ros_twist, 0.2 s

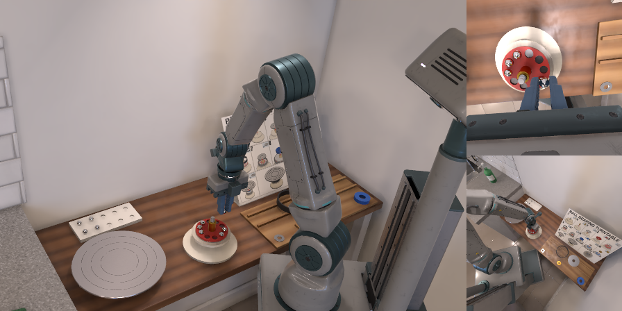R 273 -295 128, 1 -1 -100, -82 -57 0, 15. Base. Camera 326 865 1060, -4 -84 -54, -99 -2 10

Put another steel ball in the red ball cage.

twist: {linear: {x: 0.003, y: -0.001, z: -0.101}, angular: {x: 0.00, y: 0.00, z: 0.00}}
gripper: {position: 0.013}
cmd_vel: {linear: {x: 0.000, y: 0.000}, angular: {z: 0.00}}
